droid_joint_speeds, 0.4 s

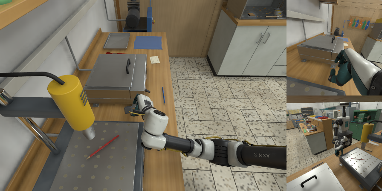R joints 21 25 97 -31 -85 95, 516 -515 152, 53 -31 -79, -11 -95 29, 13, tips 18 27 106, 17 67 108, 6 43 74, -10 40 66, -21 39 59. Torso joints 358. Camera 432 -49 718, 5 -69 -72, -100 -5 -2

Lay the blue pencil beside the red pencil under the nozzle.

[-0.11, 0.44, -0.13, 0.24, -0.33, 0.67, 0.87, 0.000, 0.000, 0.000, 0.000, 0.000, 0.000, 0.000, 0.000, 0.000, 0.000, 0.000, 0.000, 0.000, 0.000, 0.000, 0.000]
